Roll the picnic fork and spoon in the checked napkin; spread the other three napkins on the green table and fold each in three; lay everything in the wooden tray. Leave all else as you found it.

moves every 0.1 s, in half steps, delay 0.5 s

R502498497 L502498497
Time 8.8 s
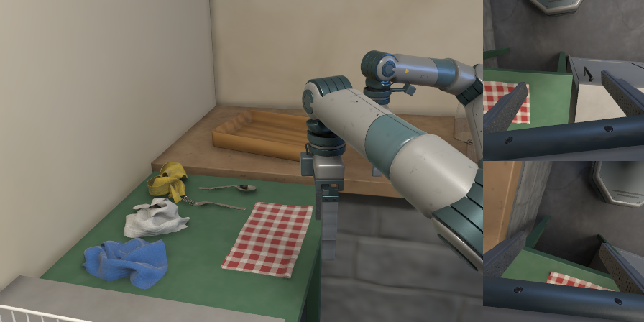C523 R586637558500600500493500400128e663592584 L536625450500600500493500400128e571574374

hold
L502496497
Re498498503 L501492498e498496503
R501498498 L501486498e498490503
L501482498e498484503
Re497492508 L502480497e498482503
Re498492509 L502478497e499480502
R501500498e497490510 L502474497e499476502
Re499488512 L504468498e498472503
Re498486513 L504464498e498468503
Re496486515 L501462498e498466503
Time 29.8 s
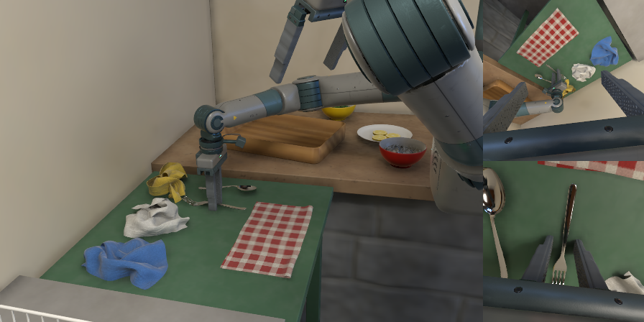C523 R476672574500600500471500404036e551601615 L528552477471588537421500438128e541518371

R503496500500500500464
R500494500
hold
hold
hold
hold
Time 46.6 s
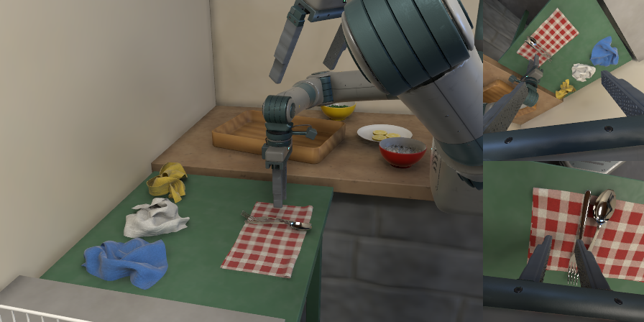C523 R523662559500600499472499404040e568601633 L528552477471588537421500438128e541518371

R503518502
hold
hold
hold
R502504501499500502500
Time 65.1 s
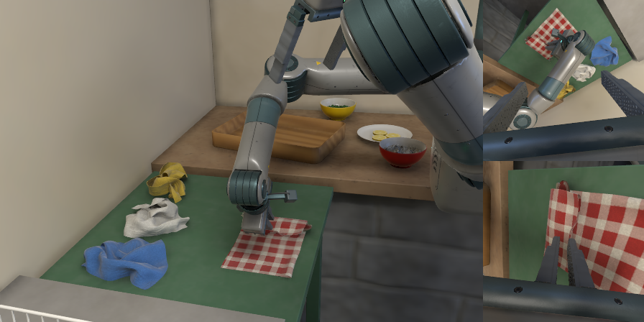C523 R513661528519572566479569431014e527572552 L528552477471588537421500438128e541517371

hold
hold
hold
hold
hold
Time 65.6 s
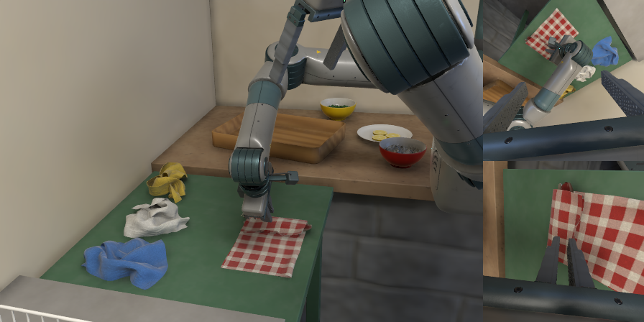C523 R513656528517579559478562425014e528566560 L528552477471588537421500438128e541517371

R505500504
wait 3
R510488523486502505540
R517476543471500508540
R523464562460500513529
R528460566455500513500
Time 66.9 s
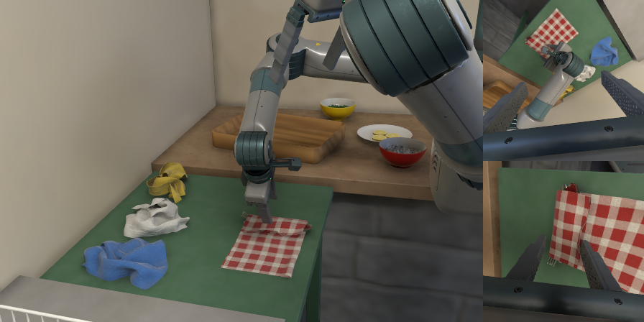C523 R516652535513587547476549416060e533560582 L528552477471588538421500438128e541517371

R528462566456500512500
R528470569457500510500
R530476570459500511500
R530484570460502513500
R530488570460502513500e649546605
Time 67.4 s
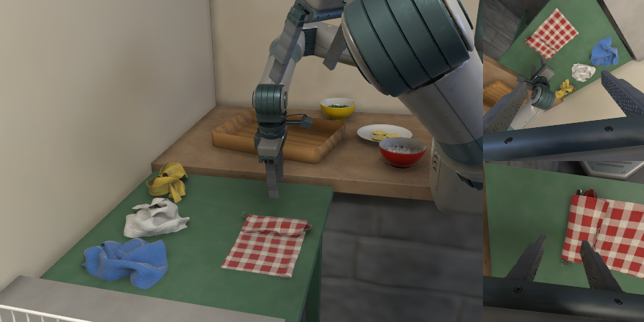C523 R521644548504598517472517405060e551555616 L528552476471588538421500438128e541518371

R531490571462500511500e650546590
R530488573460500510500e651546576
R530488573462500511500e647546561
R530488573460500513500e648546549
R529488572460500513500e638540536
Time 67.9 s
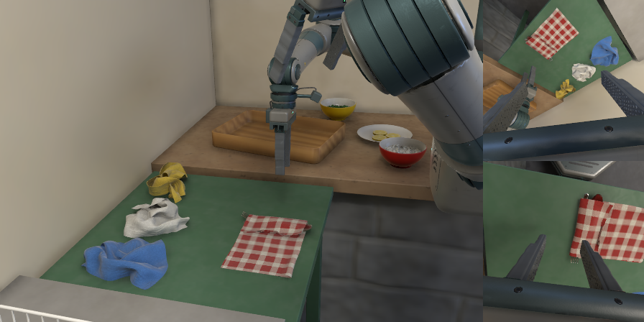C523 R526639561496599489472488405060e574561639 L528552477471588537421500438128e541518371

R527486568462500511500
R519490547474500508500
R511494526486500505500
hold
hold
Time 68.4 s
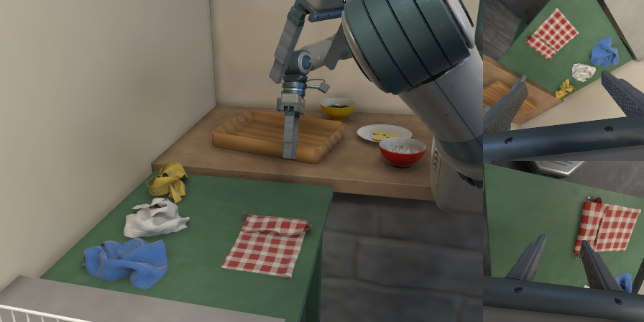C523 R532636578487590458475456414060e612572657 L528552477471588537421500438128e541518371

hold
hold
hold
hold
R502498494
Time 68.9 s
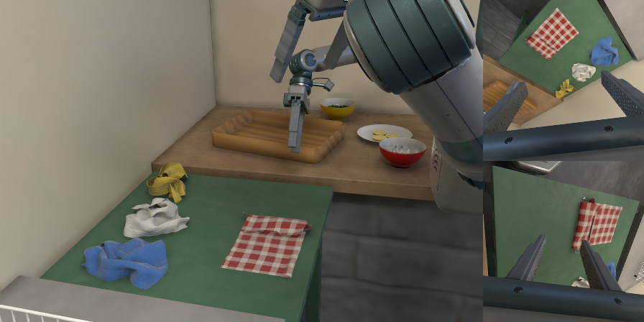C523 R535635586484582445477443421060e623575659 L528552477471588537421500438128e541518371

hold
R502498494
hold
hold
hold
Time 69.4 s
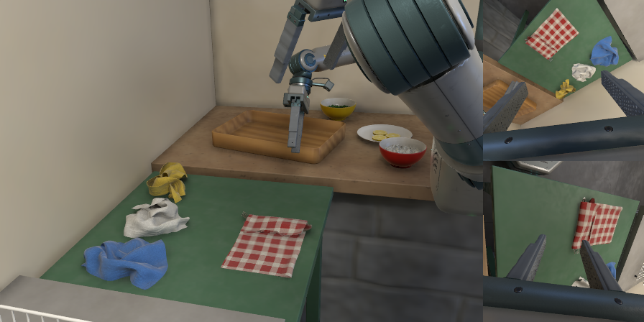C523 R535635586484582445477443421060e623575659 L528552477471588537421500438128e541518371

L499532522496494495460
L495566544493486492460
L493594562490482487461e454470578
L490600570490480487500e451470588
L493600570490480487500e451472595
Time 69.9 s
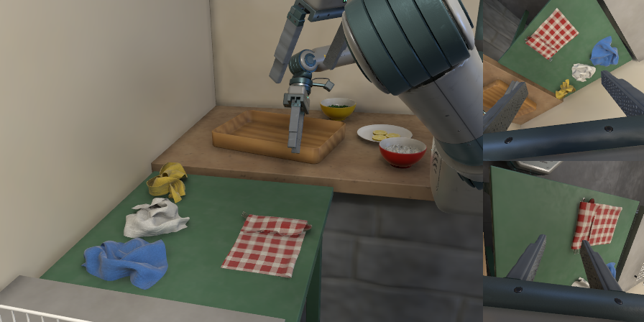C523 R535635585484582445477443421060e623575659 L528552477471588537421500438128e541518371

L492602567490480487500e447480603
L493600565490480487500e445486609
L493600565490480487500e444494613
L492600567491480486500e445500616
L492600567491480486500e448508619
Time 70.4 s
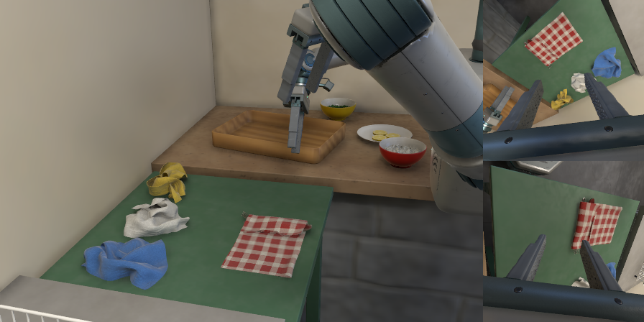C523 R535635585484582445477443421060e623575659 L526567487474592529428502430072e535514382

L492600567490482487500
L494600568491482488500
L492600567491480488500
L493598565492480487500e458540616
L493598562490480487500
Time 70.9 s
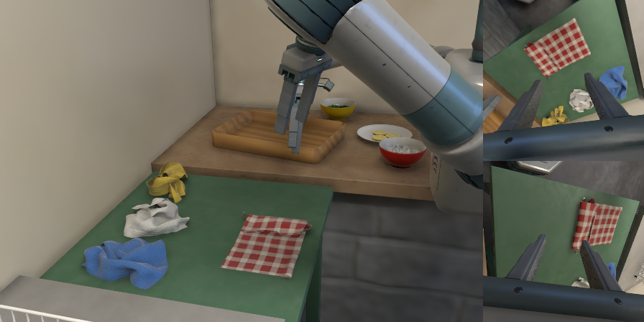C523 R535635585484582445477443421060e623575659 L524589502480596518440502420072e524510405

L494594561491482488500
L495594556493484490500
L496590552496486492500e473558582
L497588548499490494500e479556574
L496586545501490496500
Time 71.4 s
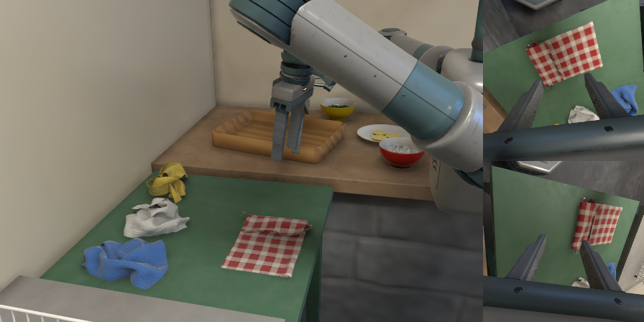C523 R535635585484582445477443421060e623575659 L522610517488599508452501412072e513515430

L497584543501490496500
L496584542499490494500
L497582540498492496500
L495582539498492496500e490562560
L498578536498490496500
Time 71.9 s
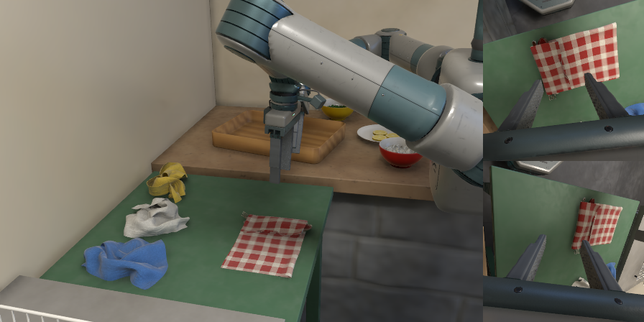C523 R535635585484582445477443421060e623575659 L521632530495600502462500407072e506529453

L499572532501490496500
L499564522
L498556516
L500548507500500500500
L502540504
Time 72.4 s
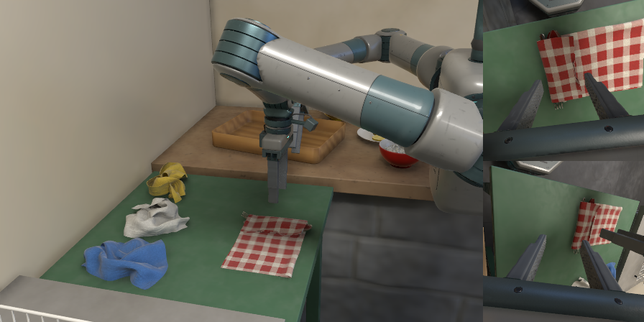C523 R535635585484582445477443421060e623575659 L520649539498600500469499405072e504542466

L502526501
hold
L501502498
hold
hold
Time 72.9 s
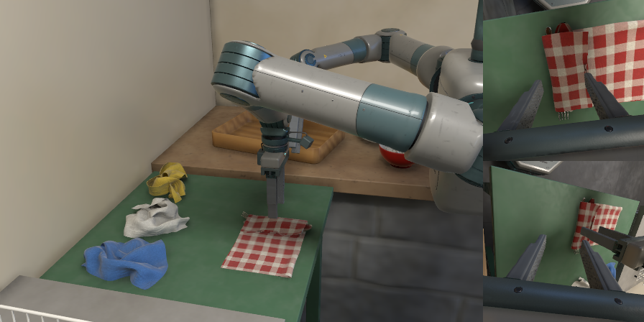C523 R535635585484582445477443421060e623575659 L519662542500600500472500404072e502551471

hold
hold
L502496497
L502496494
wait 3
L501498498
hold
L503502500
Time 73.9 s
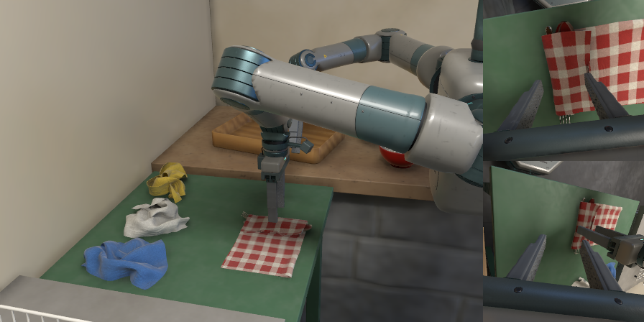C523 R535635585484582445477443421060e623575659 L519663543500600500471500404072e502552472

L502512501
L500522503
L500526503
L500526503e500518513
L502522501
L501518498
L501516498
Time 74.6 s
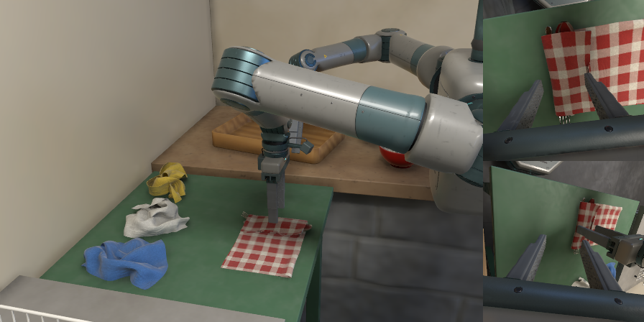C523 R535635585484582445477443421060e623575659 L519665543500600500471500404072e502553472

L501512498
hold
hold
L502500497
hold
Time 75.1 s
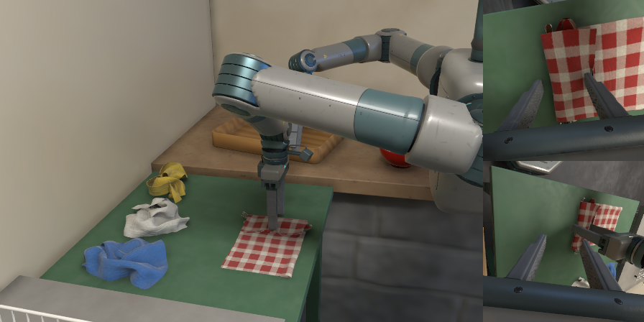C523 R535635585484582445477443421060e623575659 L519670544500600500471500404072e502556474

hold
hold
L501498496500500500478
L499498494
hold
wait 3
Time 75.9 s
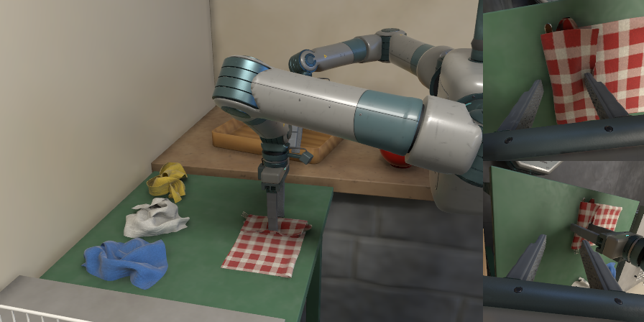C523 R535635585484582445477443421060e623575659 L519671544500600500471500404072e502557474

hold
hold
L501498496500500500490
L500498493500500500490
L500498493502500501490
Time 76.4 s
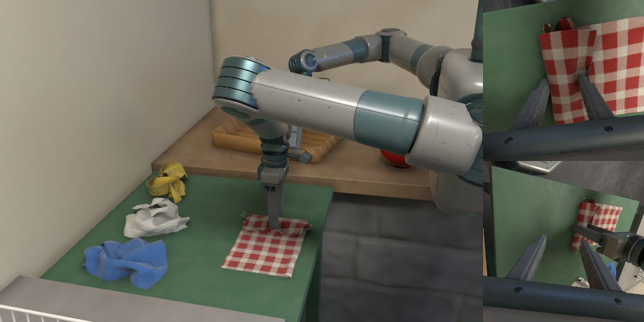C523 R535635585484582445477443421060e623575659 L519671543500600500471500404050e502557474

hold
hold
hold
hold
hold
L501498496500500500495
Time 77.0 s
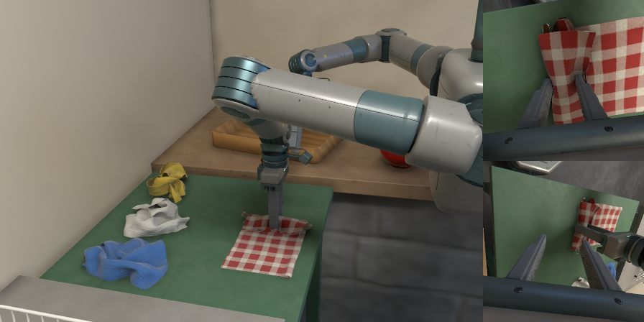C523 R535635585484582445477443421060e623575659 L519671543500600500471500404031e502557473

hold
L501498496500500500495
L501498496
L501498496500500500495
hold
L502498497500500500495
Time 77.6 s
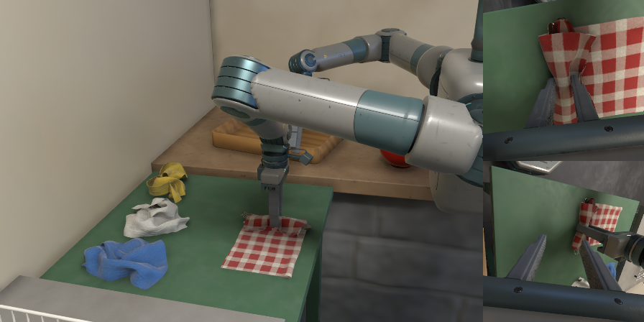C523 R535635585484582445477443421060e623575659 L519671543500600500471500404026e502557473

hold
L501498498500500500496
hold
L501500498500500500497
hold
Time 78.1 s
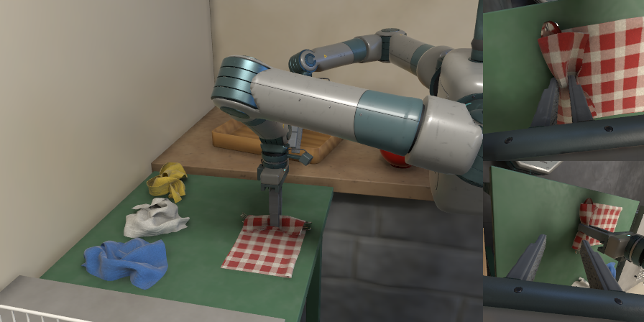C523 R535635585484582445477443421060e623575659 L519671542500600500471500404014e501557473

L501500498500500500497
L501498498503500500500
L501496496514500495497
L500492493526500492500
L499488492537498488500
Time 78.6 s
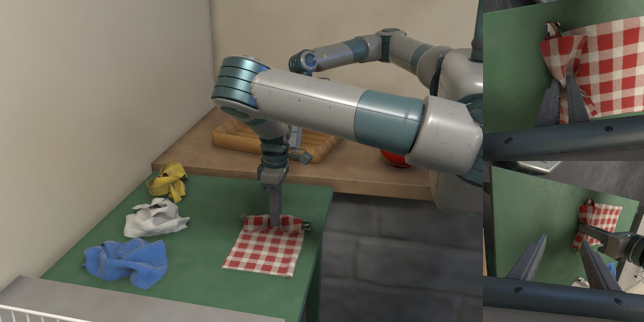C523 R535635585484582445477443421060e623575659 L519671542500600500471500404011e502557473

L499486492541500489497
L500486493542500487500e475524394
L500486493541500489497e480532397
L500486493541500489500e484540395
L500486493541500489500e486550392
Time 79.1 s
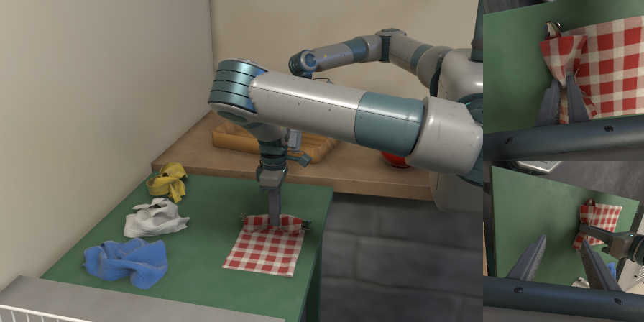C523 R535635585484582445477443421060e623575659 L519670542502600508471508405011e500557468

L502490491542500487500
L500492490541500486500
L500496490541500486500
L500494493540500487500
L500496493541500489500e510566420
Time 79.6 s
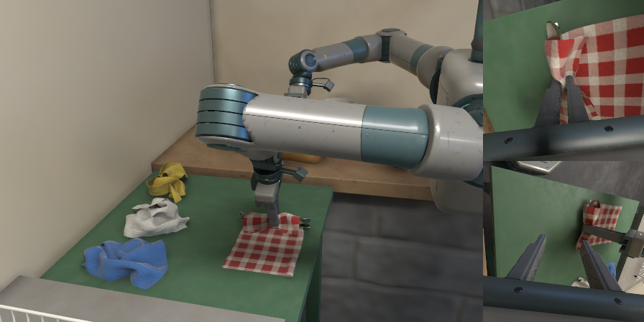C523 R535635585484582445477443421060e623575659 L518668541511592537474539412011e495562446

L502498491541500489500
L502500491542500487500
L499498492540498487500
L498498493529498492500
hold
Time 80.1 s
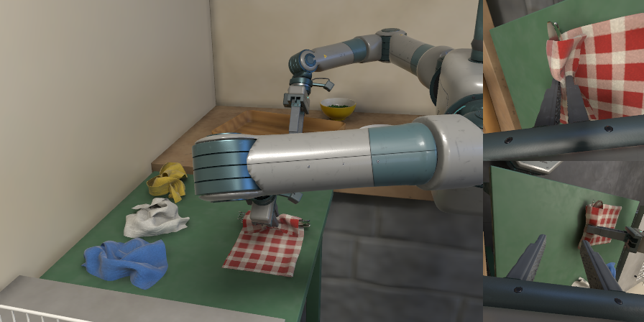C523 R535635585484582445477443421060e623575659 L518667540519576562479565427010e494575424

hold
hold
hold
hold
L502498497
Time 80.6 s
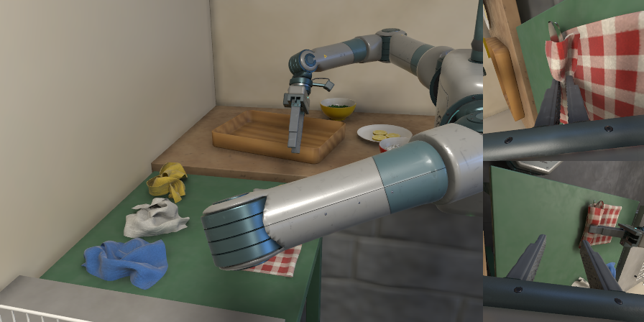C523 R535635585484582445477443421060e623575659 L517667538524555580485584447010e499596406

hold
L505498496
hold
hold
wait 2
L501498496500500500514
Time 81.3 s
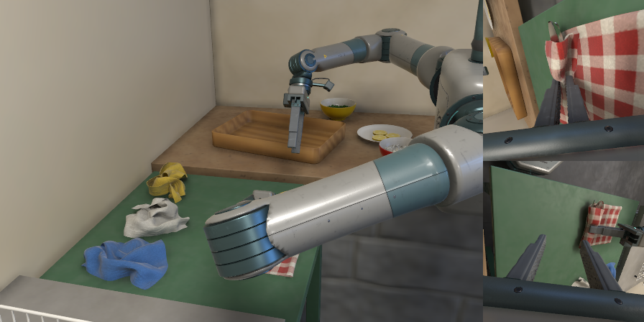C523 R535635585484582445477443421060e623575659 L517667538524555580485584448010e500596406

L500496493
L500496490
L500496490
hold
hold
hold
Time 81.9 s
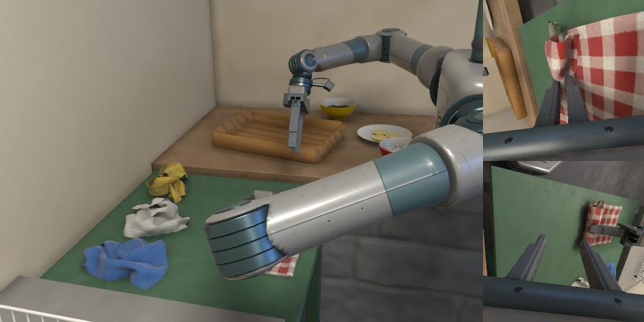C523 R535635585484582445477443421060e623575659 L518667538524555580485584448018e500596406

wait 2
L500496487
L497496478
L494496468
L495496466
L494496468
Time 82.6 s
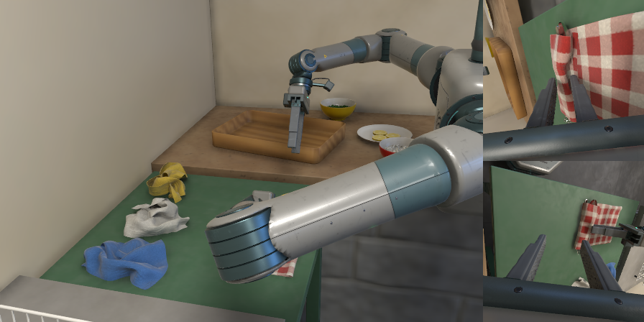C523 R535635585484582445477443421060e623575659 L517667537524555580485584447024e500596404

L493494470
L497488478493500502500e498470493
L498478483486500505500e482430517
L499470492480500507500
L500470493477500508500
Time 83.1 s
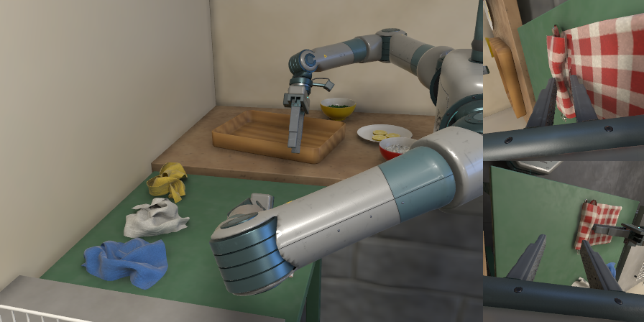C523 R535635585484582445477443421060e623575659 L516666531524555580485584448024e503598398

L500468493477502508500
L500470493477500508500
L500478493484500505500
hold
hold
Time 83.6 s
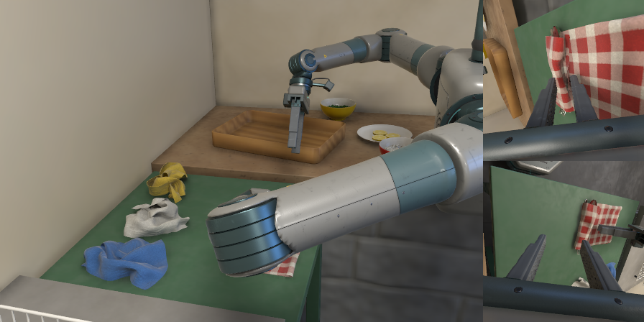C523 R535635585484582445477443421060e623575659 L515663528522561576483579441024e501589398

hold
hold
L498474469496500502536
L494448438490500503500e522460441
L489426412488500503500e534444418
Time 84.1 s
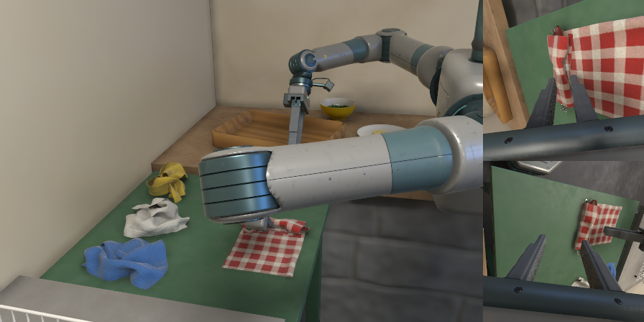C523 R535635585484582445477443421060e623575659 L515658527520571568480571432024e498573405

L491422403488500503500e541444416
L490424400488502503500e546452412
L492428398488502503500e551462413
L491434393490508507500e557476408
L494440388493516510500e563490403
L495444381496522512500e570500400
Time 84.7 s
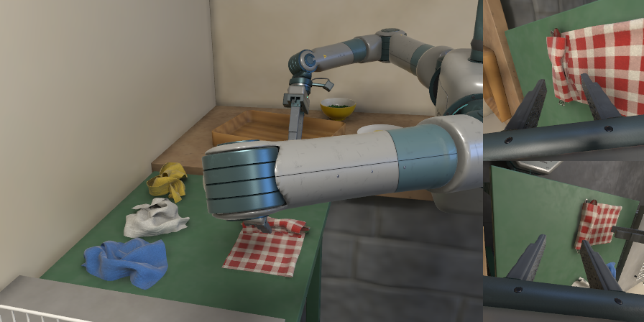C523 R535635585484582445477443421060e623575659 L513650518518574564479567429060e503565394

L498448376497524510500
L498450373497524510500
L498452373497524510500
L497454375497524510500
L497454375497524510500e575510434
